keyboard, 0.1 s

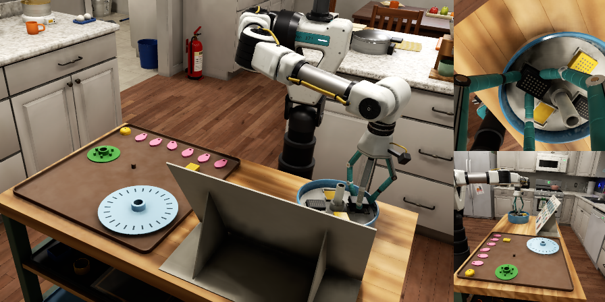R 382 647 895, 0 100 0, -100 0 -2, 33, tips 0 -20 198, 21 12 199, -20 12 199. Base. Camera 728, 3 50 87, 100 -5 0

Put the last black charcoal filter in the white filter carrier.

> f1 q1 x15
